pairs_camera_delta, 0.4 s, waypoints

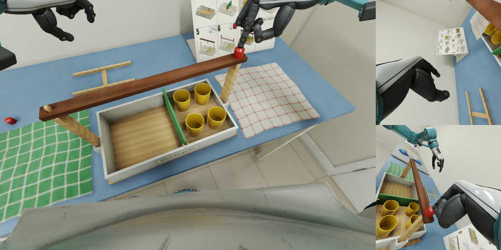R 127 -190 339, -35 44 83, -91 -38 -18, 0, tips 21 44 81, 17 48 125, 6 43 74. L -238 -216 323, -18 -7 98, -69 72 -8, 29, tips 15 -16 124, 15 -77 126, 7 -44 74. Base. Camera 493, 0 -47 -88

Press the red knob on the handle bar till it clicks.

R: position x=+1 y=-5 z=-8 rotation rx=-0.5 ry=+0.6 rz=-0.5 thumb thumb_x=+0 thumb_y=+0 thumb_z=+0 index index_x=+1 index_y=-4 index_z=-1 middle middle_x=+0 middle_y=+0 middle_z=+0 | L: position x=+0 y=-1 z=+1 rotation rx=-0.1 ry=+0.0 rz=+0.0 thumb thumb_x=+0 thumb_y=+0 thumb_z=+0 index index_x=+0 index_y=+0 index_z=+0 middle middle_x=+0 middle_y=+0 middle_z=+0 | base forward=+0 left=+0 turn_left=+0.0
